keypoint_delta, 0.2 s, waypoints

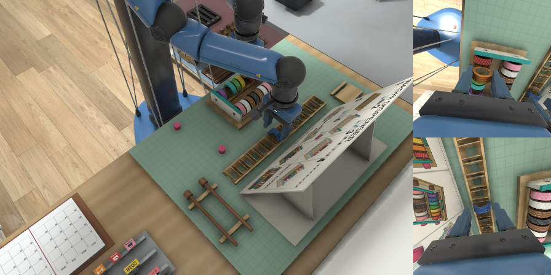R 163 763 532, 0 100 0, -67 0 74, 52. L 84 733 746, 0 100 0, 68 0 -74, 42. Base. Camera 832, -4 83 55, 100 5 0

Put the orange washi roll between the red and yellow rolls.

R500499500 L500500500497499504503500497 B500500500
